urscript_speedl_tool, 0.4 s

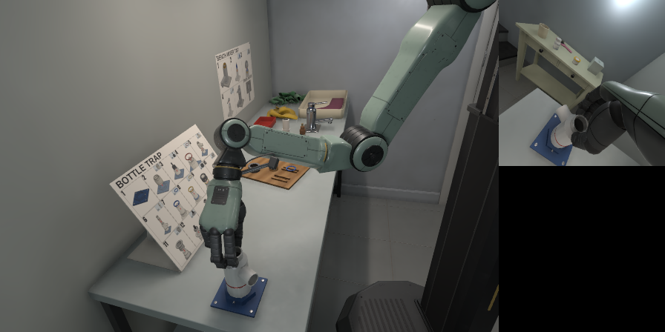R -82 480 504, 0 100 0, -30 0 -95, 34, tips 18 29 148, 31 82 149, 8 83 149, -13 49 73. Base. Camera 617, -5 47 88, 100 10 0

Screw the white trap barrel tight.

speedl(in_tool([0.001, 0.000, -0.001, 0.00, 0.01, 1.42]), a=5)
rq_move(212)
set_thumb([0.000, -0.016, 0.007])
set_index([0.000, 0.009, 0.003])
set_middle([-0.002, 0.007, 0.001])
set_ring([0.000, 0.005, -0.010])
set_base([0.000, 0.000, 0.000])
